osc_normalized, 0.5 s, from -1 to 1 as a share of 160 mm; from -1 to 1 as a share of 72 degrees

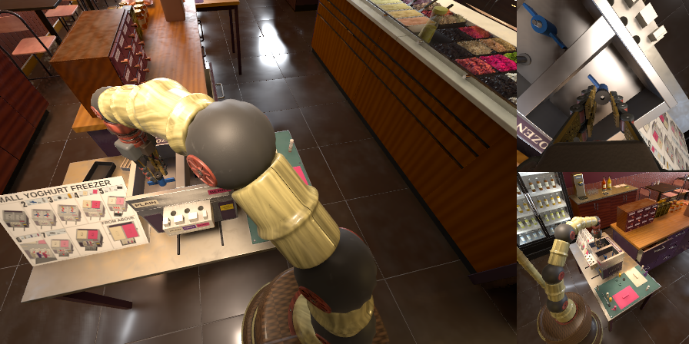R 539 426 275, -1 0 -100, -79 61 1, 26. Base. Camera 48 182 887, 57 -12 -81, -21 -98 0

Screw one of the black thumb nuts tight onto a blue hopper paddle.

[0.004, -0.003, 0.000, -0.001, 0.000, -0.003, 0.45, 0.000, 0.000, 0.000]
